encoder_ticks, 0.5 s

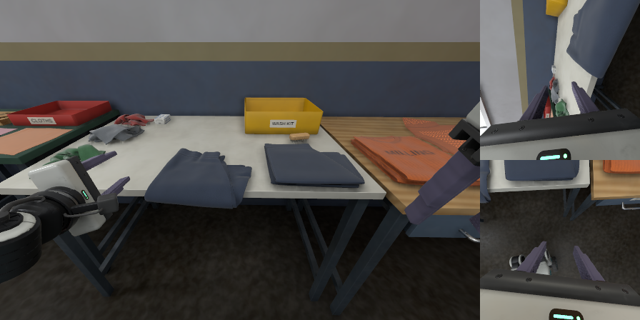R joints 144 76 -95 129 -59 115 -101, 285 -330 174, 18 -7 -98, -37 -93 0, 70. L joints 122 58 -132 135 9 -67 31, 571 238 122, 97 -1 -24, -23 -23 -94, 60. Torso joints 203. Base. Head -9 32. Camera 159 -13 375, 84 -13 -52, -15 -99 0
3692,2918,964,3520,1372,3355,900,70,3440,2706,548,3581,2150,1290,2399,60,203,0,0,2048,1951,2407

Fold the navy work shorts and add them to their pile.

3692,2918,964,3520,1373,3356,900,70,3399,2718,533,3608,1995,1331,2296,60,203,0,0,2048,1950,2408
